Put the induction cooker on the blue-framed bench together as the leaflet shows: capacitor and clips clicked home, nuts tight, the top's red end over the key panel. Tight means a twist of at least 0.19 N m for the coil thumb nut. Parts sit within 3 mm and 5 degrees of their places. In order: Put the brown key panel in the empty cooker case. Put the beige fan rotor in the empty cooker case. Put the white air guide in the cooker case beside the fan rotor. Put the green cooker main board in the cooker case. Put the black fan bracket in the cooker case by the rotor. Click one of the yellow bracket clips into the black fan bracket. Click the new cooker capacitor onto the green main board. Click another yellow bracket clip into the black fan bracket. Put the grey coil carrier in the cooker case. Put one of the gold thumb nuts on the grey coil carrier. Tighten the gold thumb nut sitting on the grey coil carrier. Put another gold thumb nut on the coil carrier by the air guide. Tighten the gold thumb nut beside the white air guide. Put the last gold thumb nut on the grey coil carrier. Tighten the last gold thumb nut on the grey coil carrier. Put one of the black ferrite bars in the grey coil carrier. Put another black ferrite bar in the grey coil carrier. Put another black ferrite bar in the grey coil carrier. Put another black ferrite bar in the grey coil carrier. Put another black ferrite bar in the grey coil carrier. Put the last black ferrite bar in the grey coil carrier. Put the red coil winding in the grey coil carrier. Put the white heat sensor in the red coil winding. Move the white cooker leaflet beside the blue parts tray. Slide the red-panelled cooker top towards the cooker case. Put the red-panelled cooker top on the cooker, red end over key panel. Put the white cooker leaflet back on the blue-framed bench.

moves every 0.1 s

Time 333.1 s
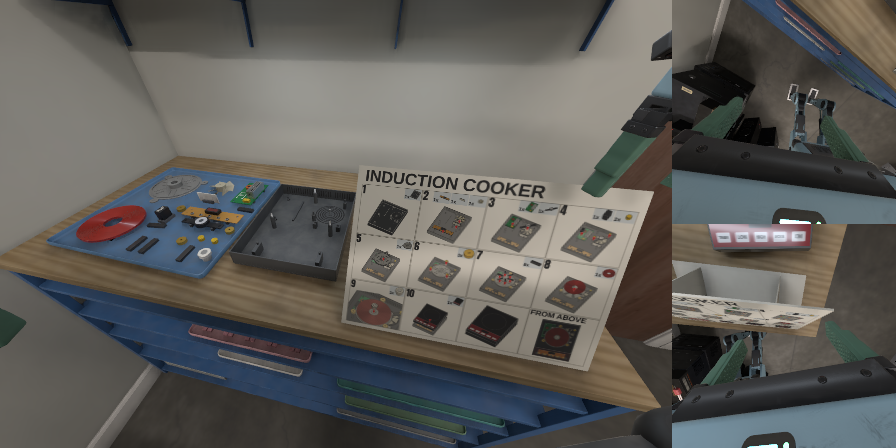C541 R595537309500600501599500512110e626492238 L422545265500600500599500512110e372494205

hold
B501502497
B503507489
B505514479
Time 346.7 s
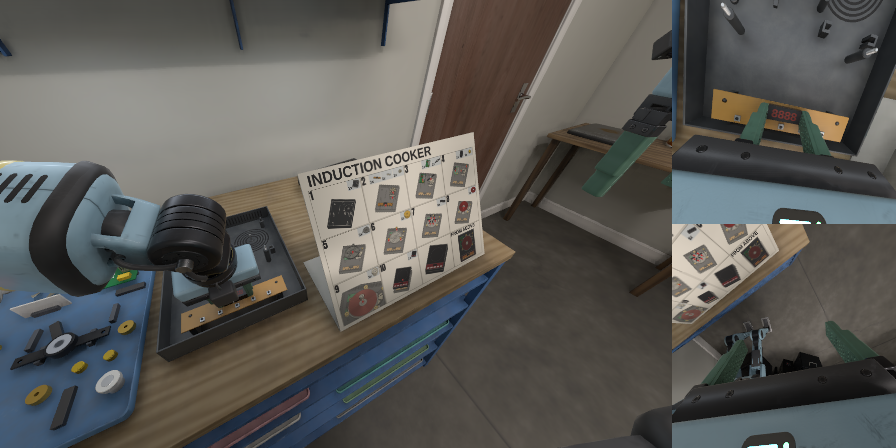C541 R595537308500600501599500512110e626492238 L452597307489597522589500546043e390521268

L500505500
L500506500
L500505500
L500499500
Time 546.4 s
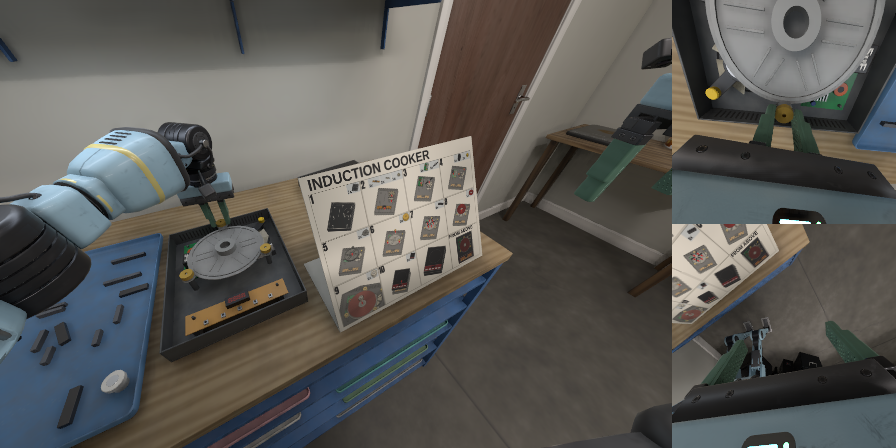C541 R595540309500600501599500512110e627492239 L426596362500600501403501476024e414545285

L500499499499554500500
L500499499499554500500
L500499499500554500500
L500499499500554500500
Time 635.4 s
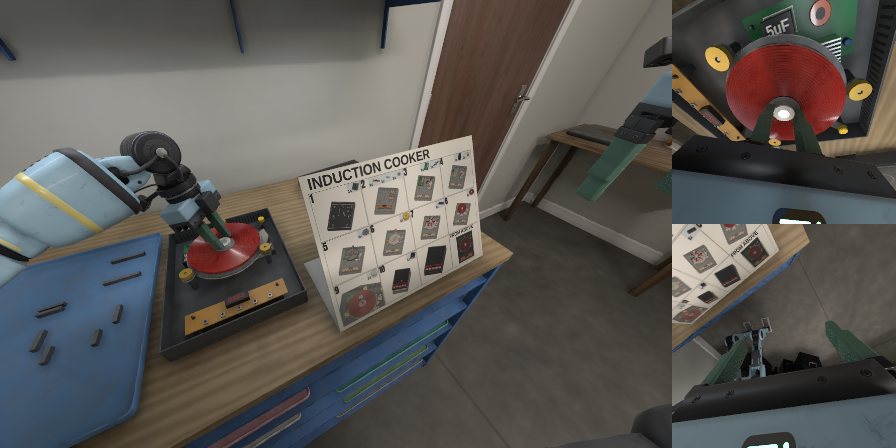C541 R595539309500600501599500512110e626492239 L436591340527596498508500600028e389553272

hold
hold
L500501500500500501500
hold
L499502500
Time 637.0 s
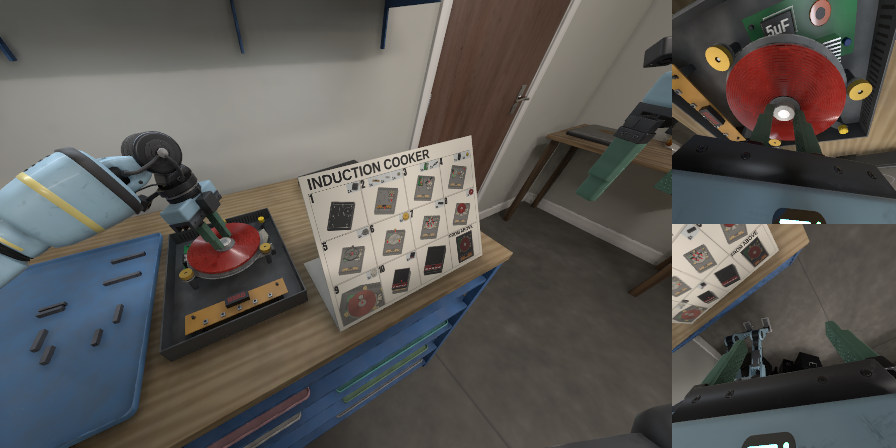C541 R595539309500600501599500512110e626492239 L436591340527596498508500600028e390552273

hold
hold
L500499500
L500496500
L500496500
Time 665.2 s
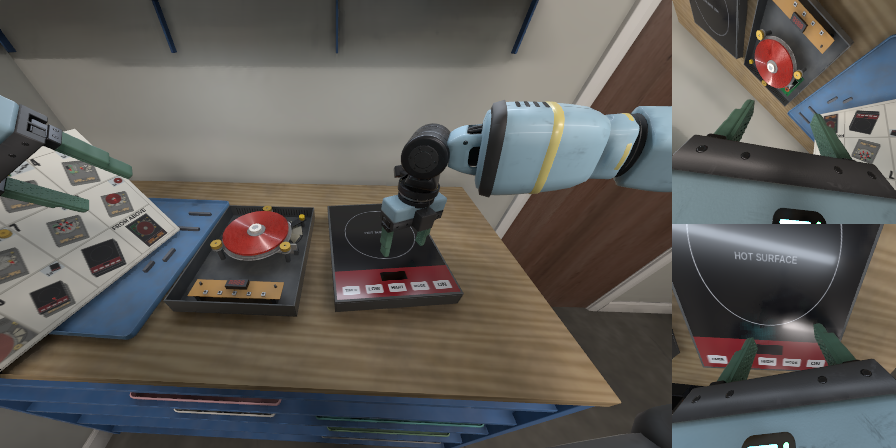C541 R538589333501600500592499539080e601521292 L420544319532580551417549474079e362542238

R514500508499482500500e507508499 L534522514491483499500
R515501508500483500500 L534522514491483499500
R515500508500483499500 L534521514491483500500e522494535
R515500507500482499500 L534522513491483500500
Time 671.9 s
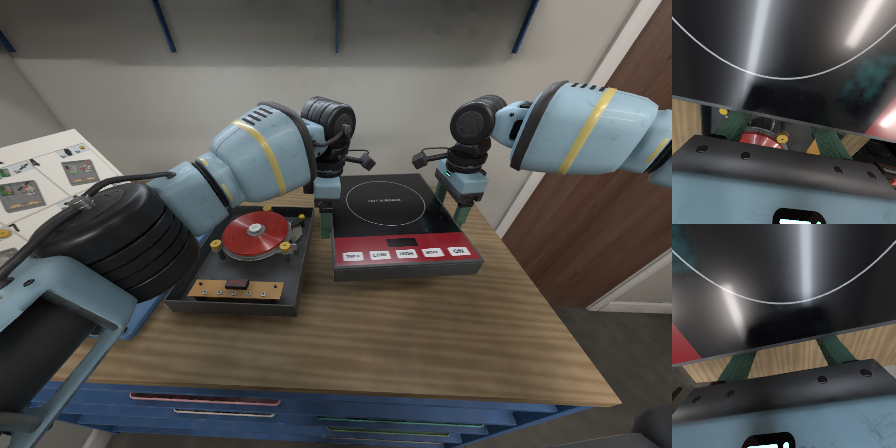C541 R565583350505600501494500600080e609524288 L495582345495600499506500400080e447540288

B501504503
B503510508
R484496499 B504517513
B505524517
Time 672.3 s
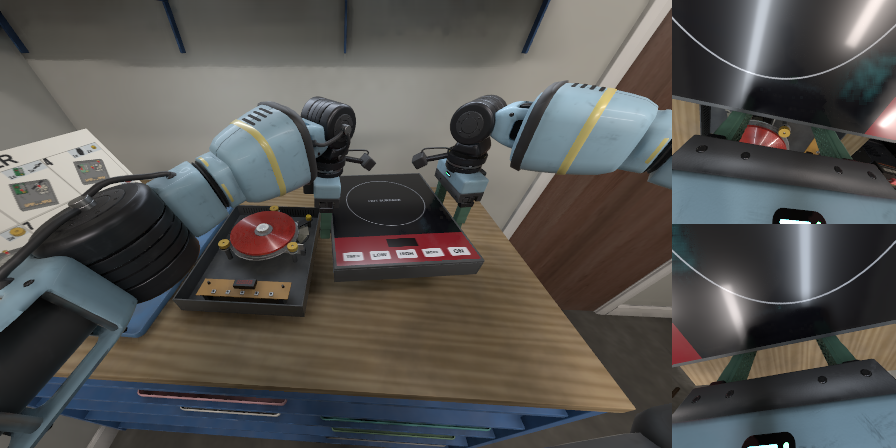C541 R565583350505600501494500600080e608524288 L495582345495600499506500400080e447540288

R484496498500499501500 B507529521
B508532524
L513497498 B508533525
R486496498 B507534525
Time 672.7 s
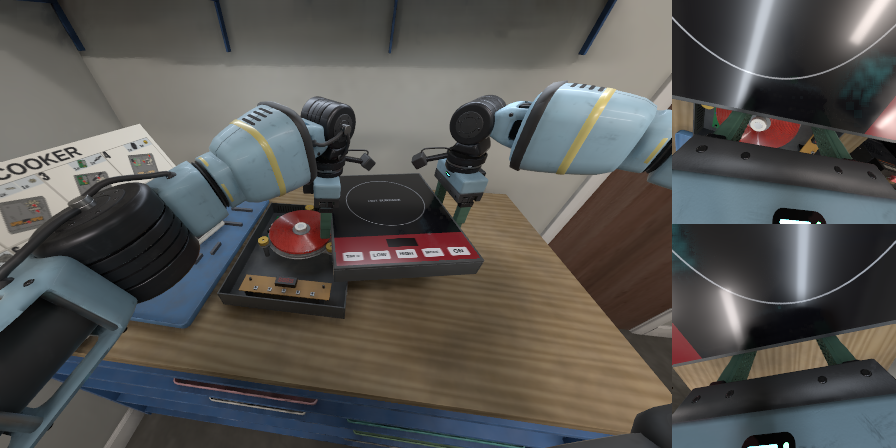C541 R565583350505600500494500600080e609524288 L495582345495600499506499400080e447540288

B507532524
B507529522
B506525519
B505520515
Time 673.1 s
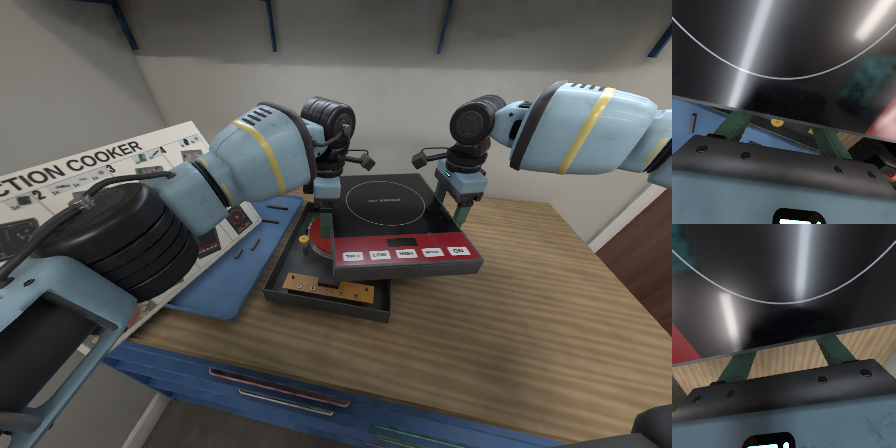C541 R565582350505600500494500600080e609524288 L495582345495600499506499400080e448540288

B503513510
B501506505
hold
hold
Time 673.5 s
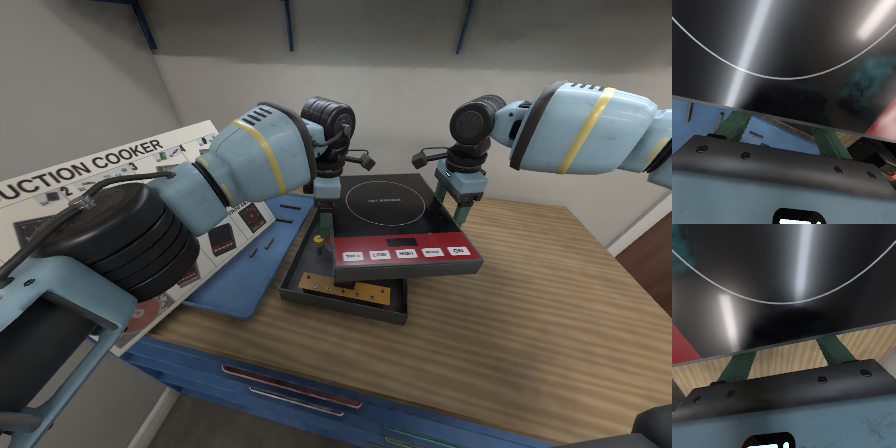C541 R565582350505600501494500600080e609524288 L495582345495600499506499400080e448540288

hold
L513497498
hold
hold
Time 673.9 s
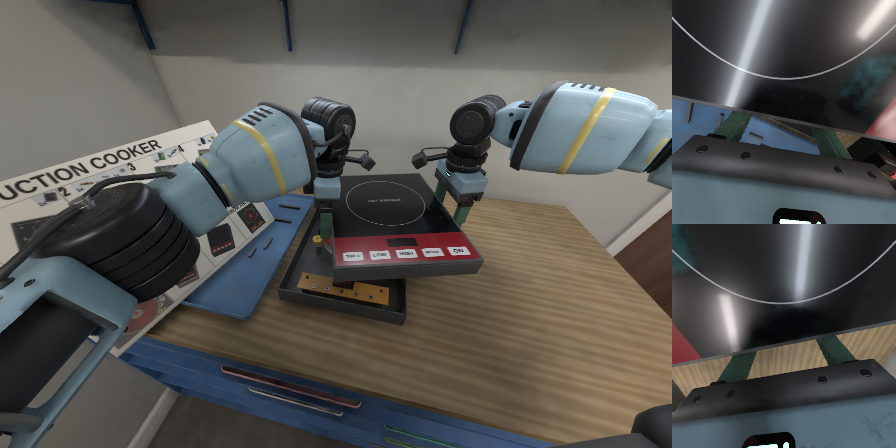C541 R565583350505600501494500600080e609524288 L495583345495600499506499400080e448540288

hold
R481496494500501501500 L508497499501502498500
R474496489500504501500 L501497499501504498500
R469496484500507501500 L496497501500507498500
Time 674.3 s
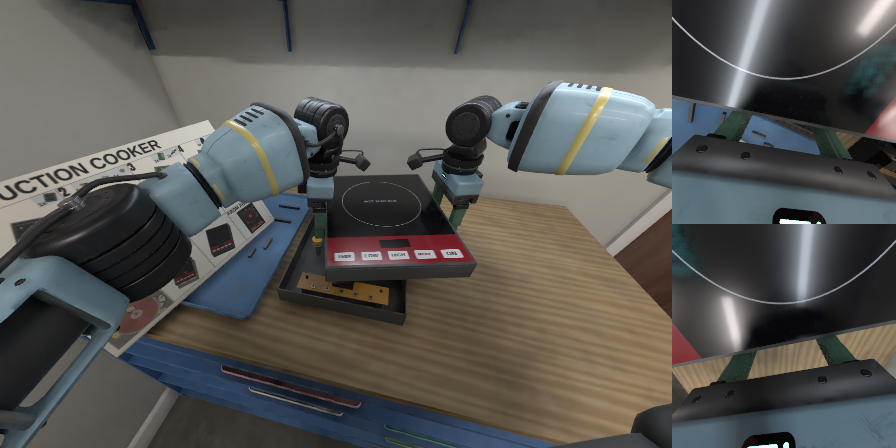C541 R561583348505600500499500600080e608524288 L492583346495600500502500400080e445541288

R467495483500508501500 L494496502500508498500
R466495484500508501500 L494496502500509499500
R466497484501508502500 L494496502500509499500
R467497484501509502500 L496498501500509498500
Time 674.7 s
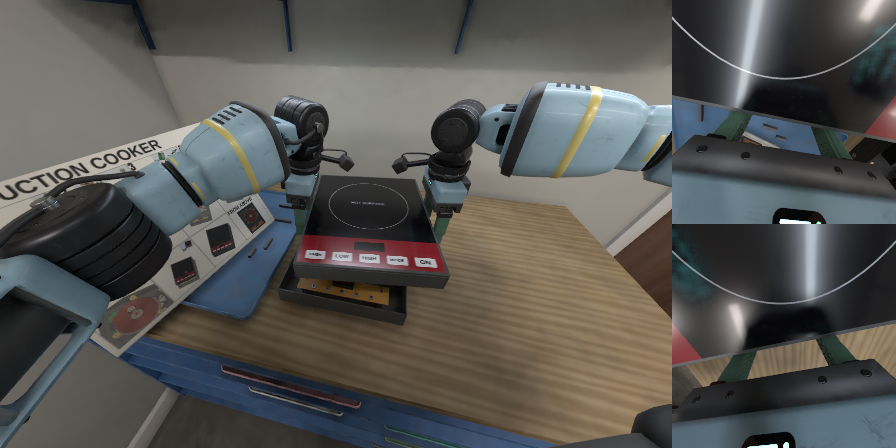C541 R552583341505600500512500599080e606522289 L483582348495600500488500401080e439541289

R468496485501509501500 L497499501500509498500
R471499488501507501500 L500500500500508499500
R476503492501505502500 L504503498500506499500
R481510496501503502500e492505506 L508511496
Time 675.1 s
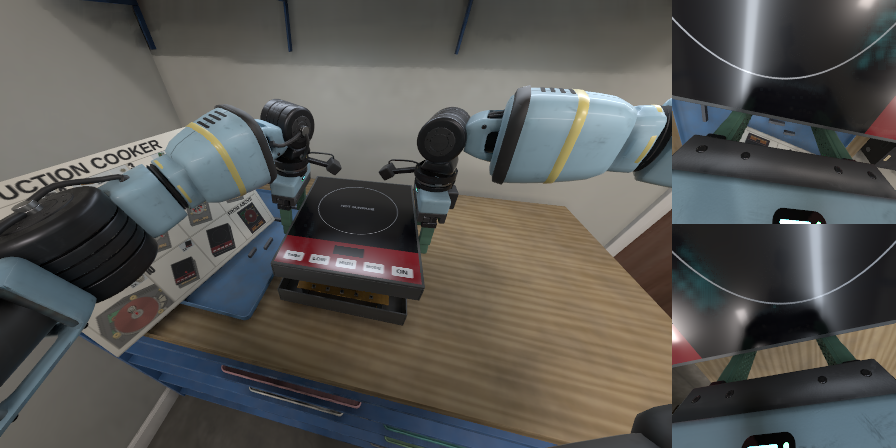C541 R546585336505600499521500598080e604521290 L477585350496600501480500402080e434542289

R485514499e492508507 L511516495
R487510500 L513511495
hold
hold
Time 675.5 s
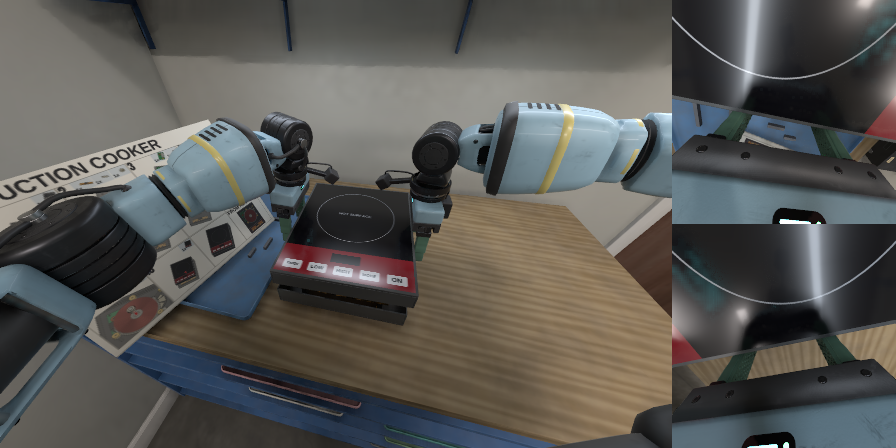C541 R545590336505600499521500598080e604523291 L477589350496600501479500402080e432545288

hold
L515498496
hold
R489499502501502501500 L515502499500502498500
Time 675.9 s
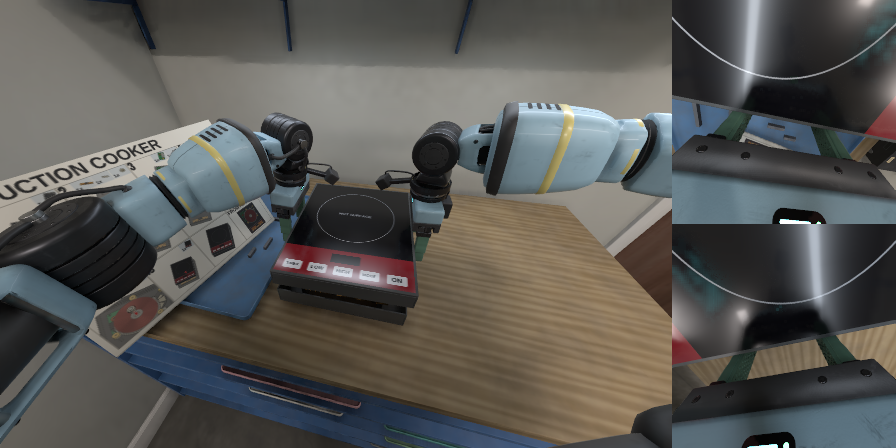C541 R545590336505600499521500598080e604523291 L477590350496600501479500402080e432545288

R490507505 L516509503500503498500
R490511506501502501500 L517512503
R490508505 L516509500
R489504503 L515505497
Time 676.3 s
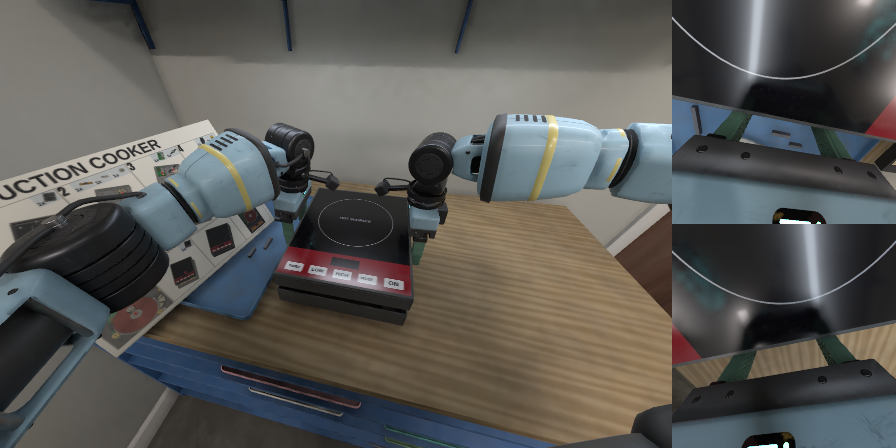C541 R545595337505600499522500597080e603525292 L477595352496600501478500402080e435547289

R489502501 L515504496
R489502501 L515504496
R489502502 L515504496
R489501502 L515502496
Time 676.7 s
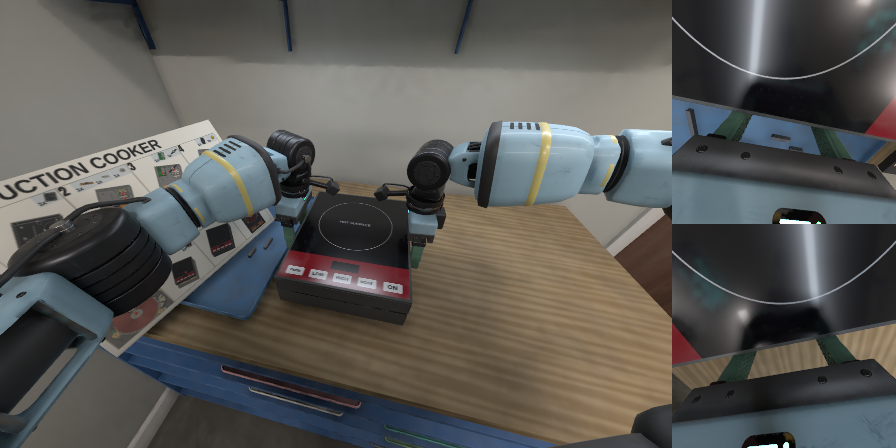C541 R545598337506600499522500597080e602526293 L477598352496600501478500402080e435548289

hold
hold
hold
R494494500 L509494498
R500490499500501502500 L503489499499502499480
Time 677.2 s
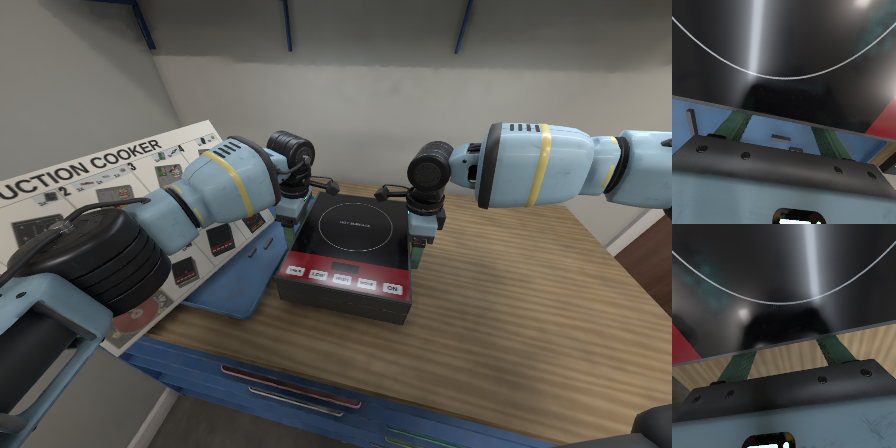C541 R545598337505600500522499597080e603526292 L478598352497600501477501403080e435548289

R502480499500501501500 L498476498500503499500
R503470498500501500530 L495465496503505499500
R503463498e504488494 L489459494506509499500
R502459499 L486459492508513499500
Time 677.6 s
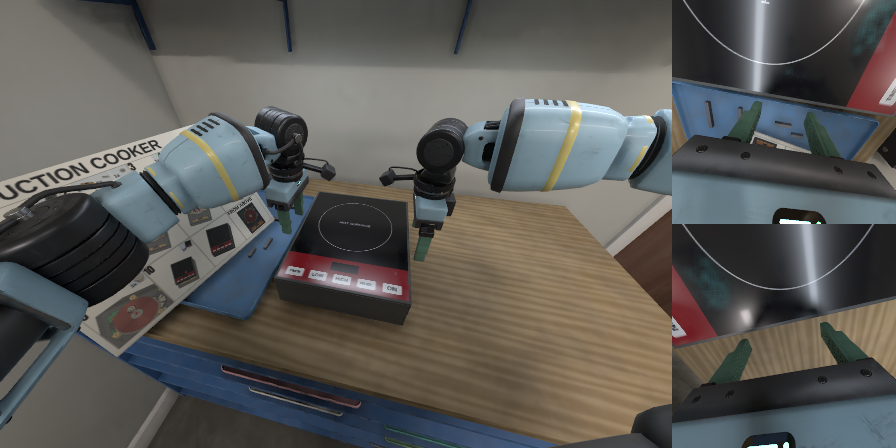C541 R546586337504600500523499597104e605522290 L475584351498600506469505405060e429543288

R502458500 L485459491509515499500
R501459500 L485459489510516499500
R501466500 L484459489510516499500
R501475500 L483460489509515499500
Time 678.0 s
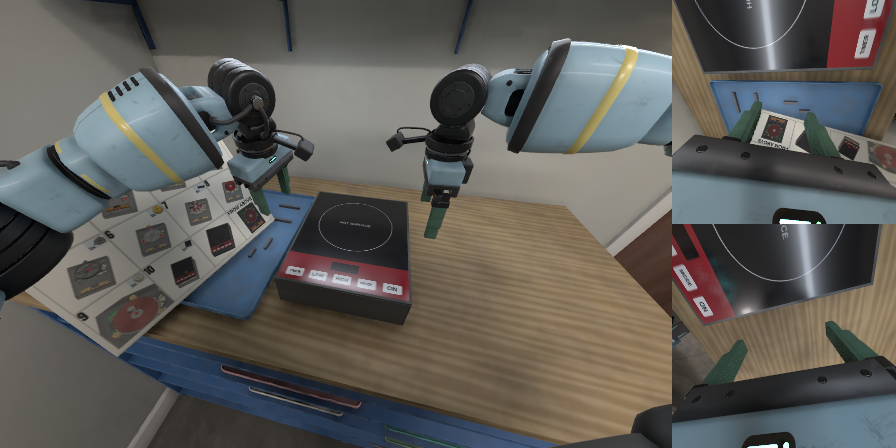C541 R547569337504600500523499597110e604515288 L469567346503598521448519417060e413536285

R501487500 L481463488509515498500
L478465486509516498500
R500500500 L474468485509516499500
L471470483509515499500
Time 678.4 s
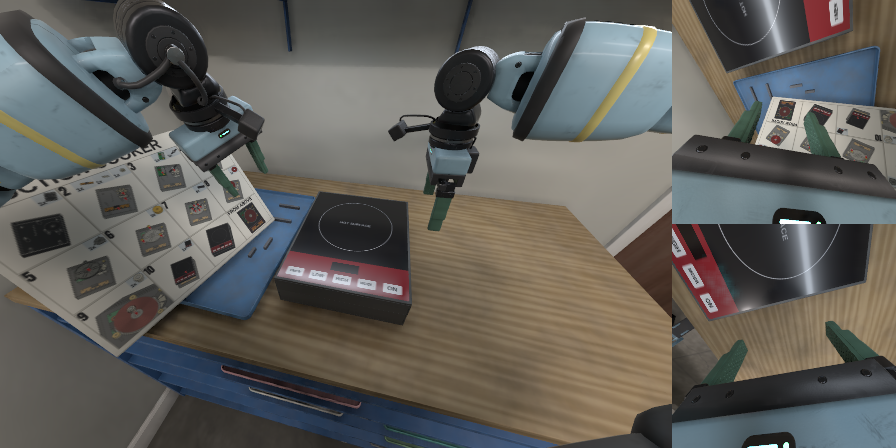C541 R547566336504600500523499597110e604513287 L459551340511594533431531435060e399532278

L469472482510515499500
L467474481510516499500
L466475480509516498500
L466475480509515498500
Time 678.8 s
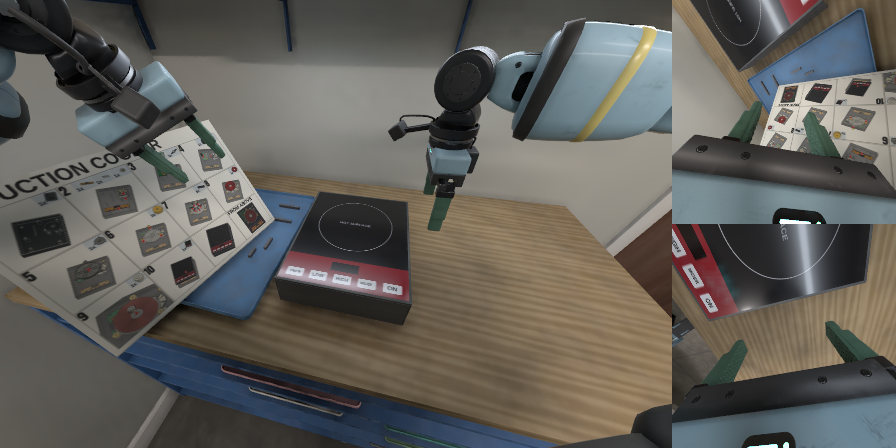C541 R547566336504600500523499597110e604513287 L445540332522587543419541458060e383533266

L466478480509515499500
L465481479509516499500
L462484477509515499500
L459486475509514499500
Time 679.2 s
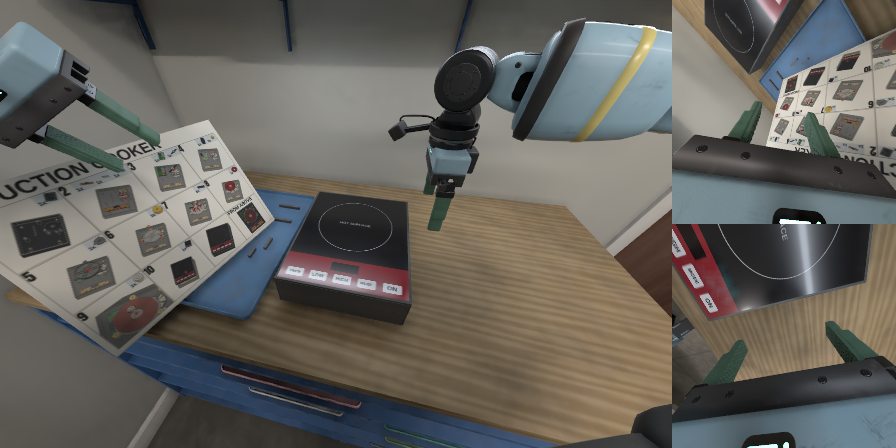C541 R547566336504600500523499597110e604513287 L429531323534580549413547484060e370536252

L457490474508513499500
L456494473507513499500
L456496473507512499500
L458496474507512499500
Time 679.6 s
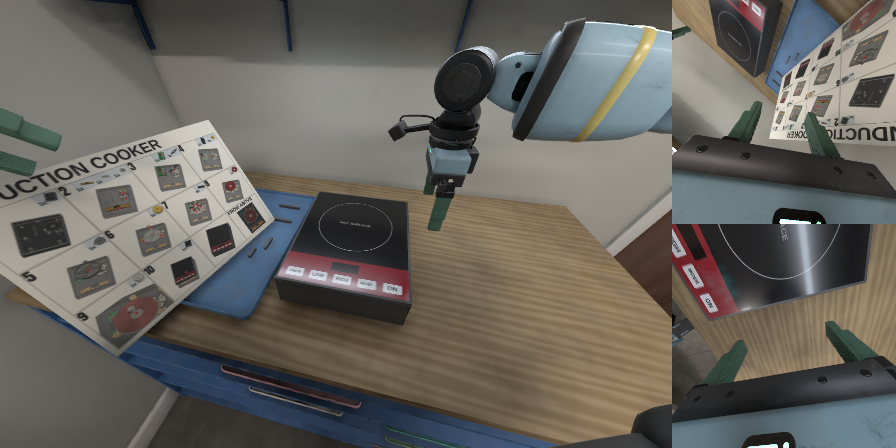C541 R547566336504600500523499597110e604513287 L410528311545573551413549506060e360540233

L465497478506510499500
L474498484505508499500
L487499491
L496499497
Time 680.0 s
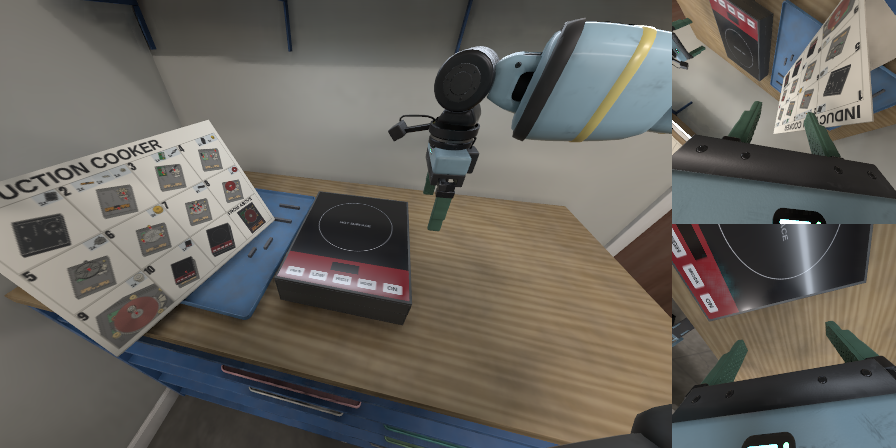C541 R547566336504600500523499597110e604513287 L399526304552569551415549520060e357542222

hold
hold
hold
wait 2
L501501500
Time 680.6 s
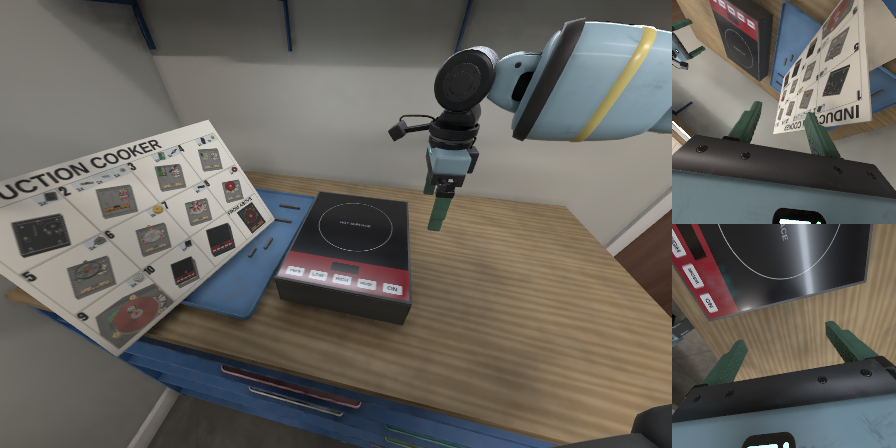C541 R547566336504600500523499597110e604513287 L399526304552569550415549520060e357542222

hold
hold
hold
B500501499
B501506495
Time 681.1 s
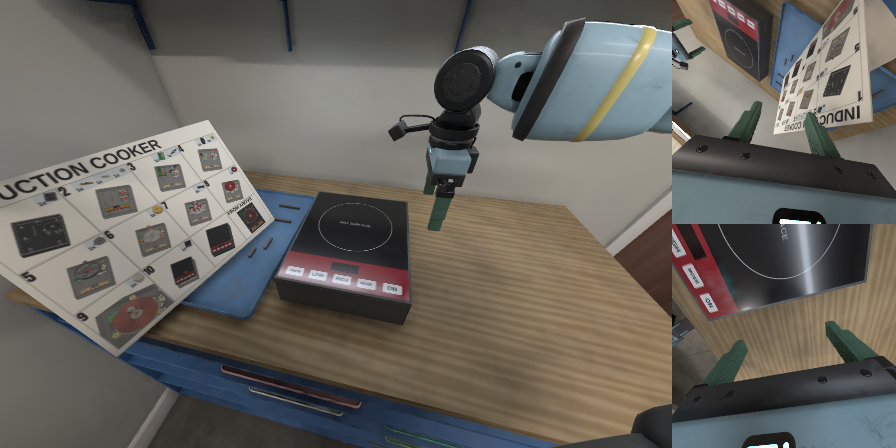C541 R547566336504600500523499597110e604513287 L399526304552569550415549520060e357542222

B503512488
B505519482
B507524477
B508528474
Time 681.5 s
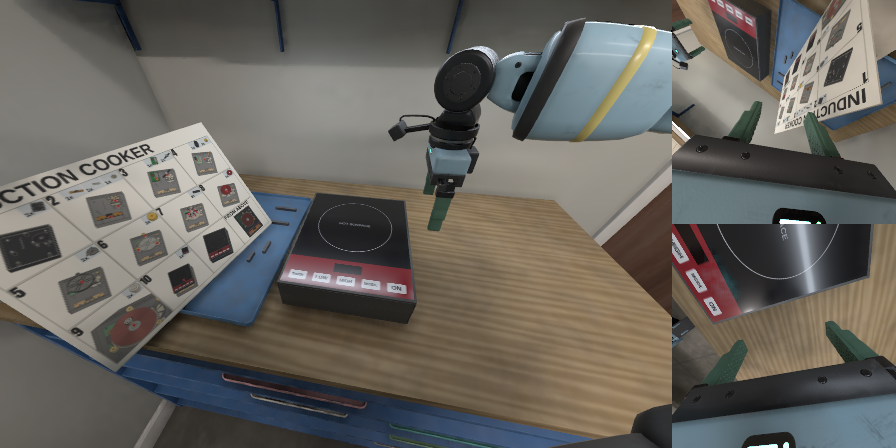C541 R547566336504600500523499597110e605513288 L399527304552569550415549520060e358542220

B508531470
B509534468
B509535467
L499500501 B509534468
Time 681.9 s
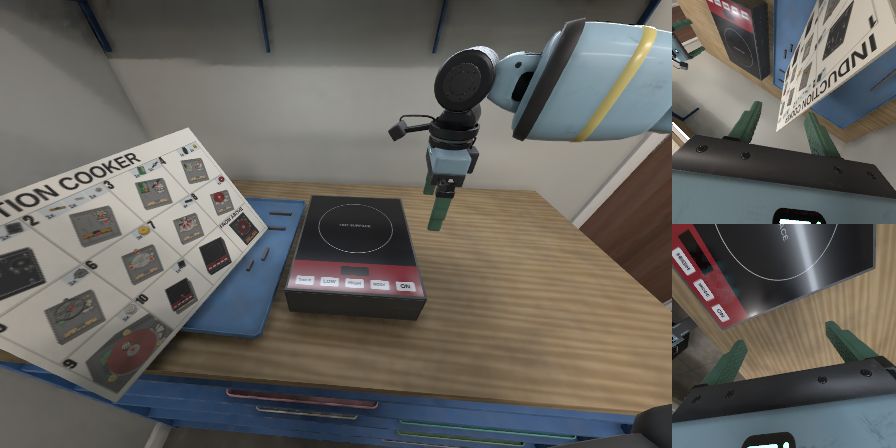C541 R547566336504600500523499597110e605513288 L399527304552569550415549520060e359542220

B509532470
B508529472
B507525476
B505521480
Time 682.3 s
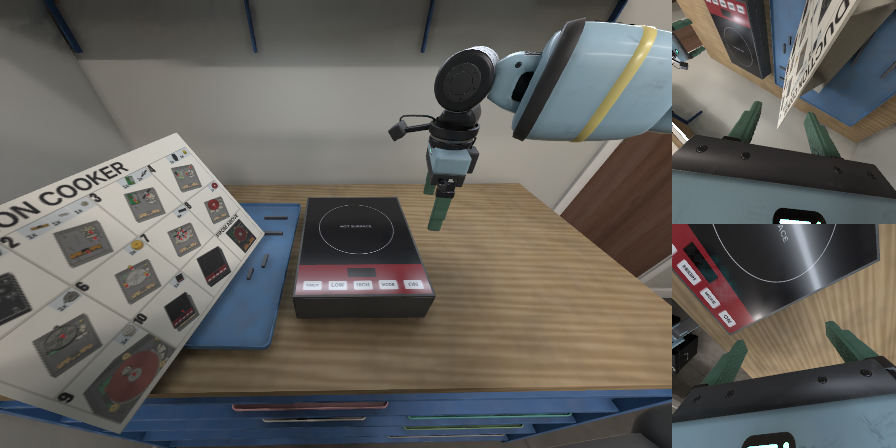C541 R547566336504600500523499597110e605513288 L399527304552569550415549520060e358542221

B503515486
B502508492
hold
hold
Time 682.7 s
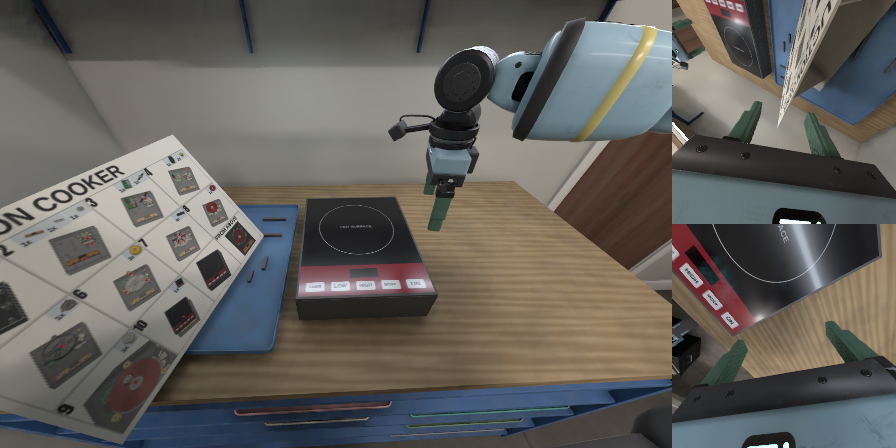C541 R547566336504600500523499597110e604513287 L399526304552569550415549520060e357542222

hold
hold
hold
hold
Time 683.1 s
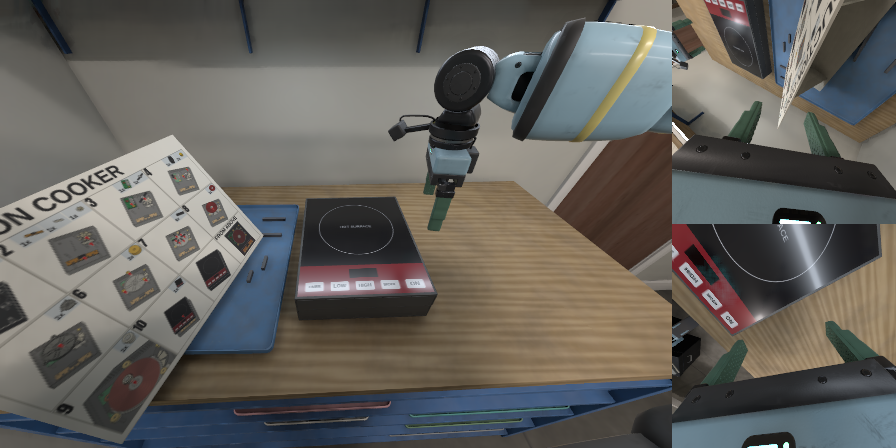C541 R547566336504600500523499597110e604513287 L399526304552569550415549520060e357542222

hold
L504511506
L507522513
L509528517
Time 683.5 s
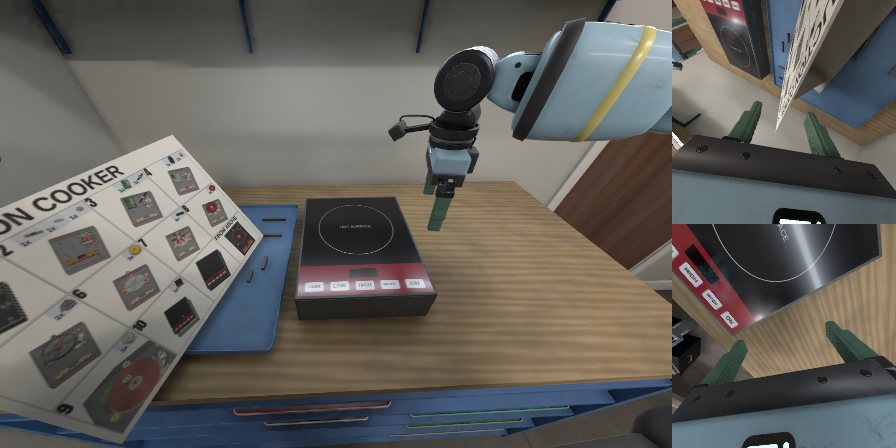C541 R547566336504600500523499597110e604513287 L401533308552569550415549519060e357543222

L511528518500499500500
L513525516
L513521514
L511515511
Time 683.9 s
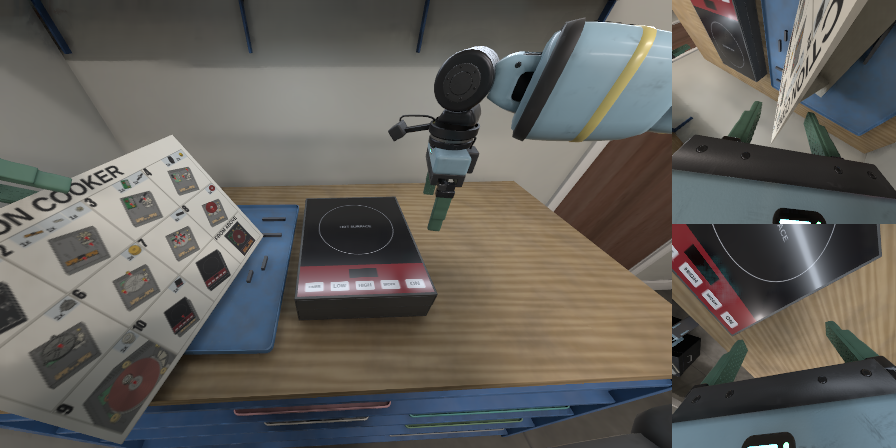C541 R547566336504600500523499597110e604513287 L406543315551569551415549519060e358546225

L508511508
L504506504
hold
hold
L500500500500500500460
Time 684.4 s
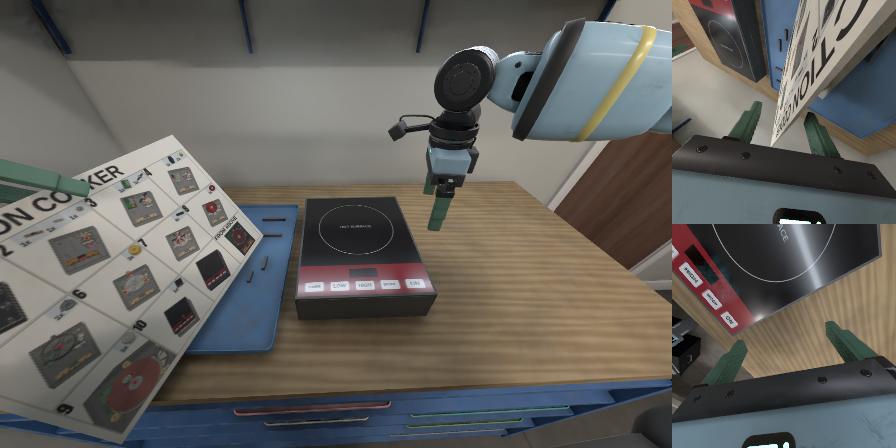C541 R547566336504600500523499597110e604513287 L408545316551569551415549519060e358547226

L500500500500500500460
L500500500500500500460
L500500500500500500460
L500500500500500500468
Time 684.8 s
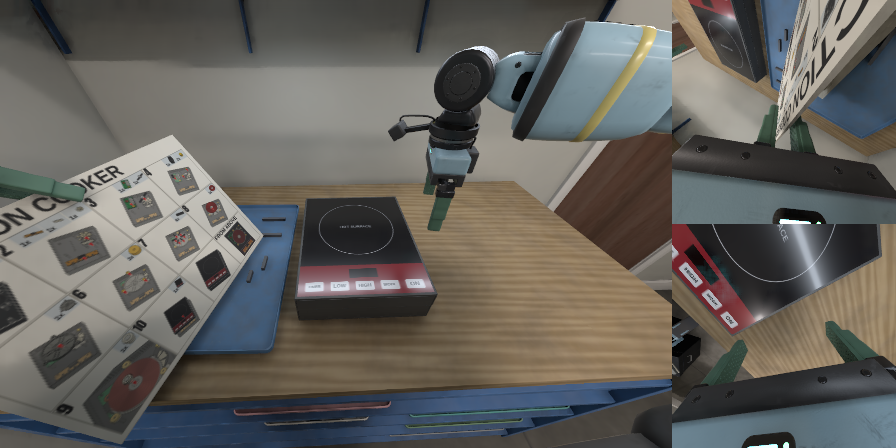C541 R547566336504600500523499597110e604513287 L408545316551569551415549519010e358547226

hold
hold
hold
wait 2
L500492500
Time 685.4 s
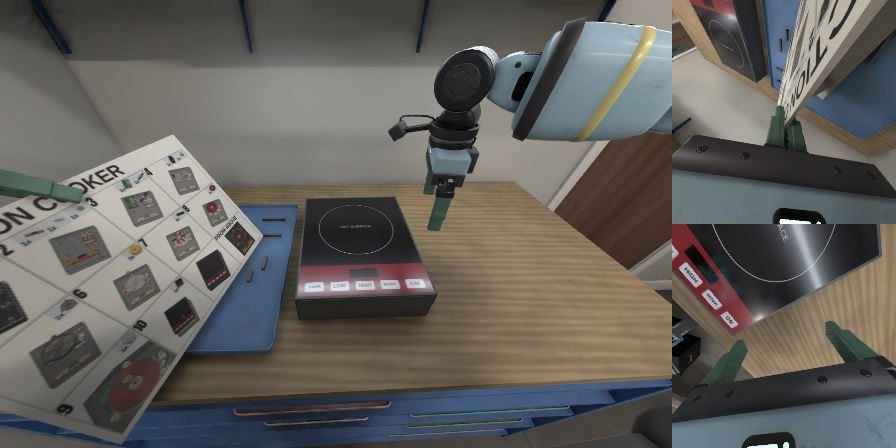C541 R547566336504600500523499597110e604513287 L408545316552569551415550519003e358547226

L499484500
L500474500
L500468499
L500464499501500498500
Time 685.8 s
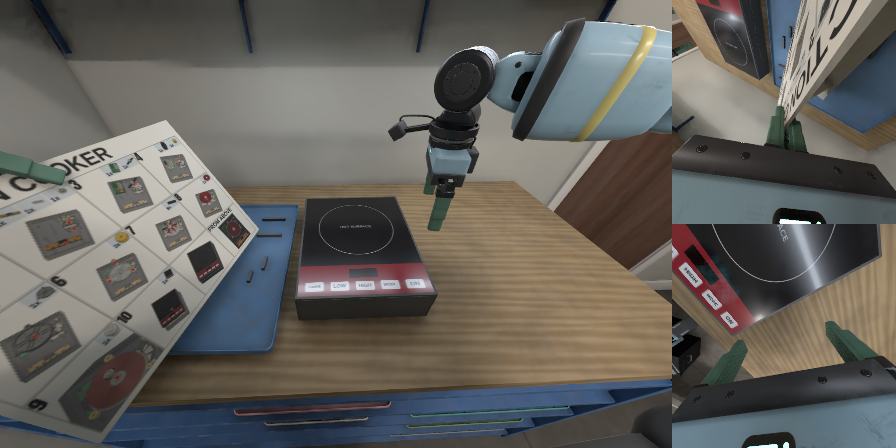C541 R547566336504600500523499597110e604513287 L408535316551570550415549519003e359545231

L500463499
L500468500
L500474500502500499500
L500485500
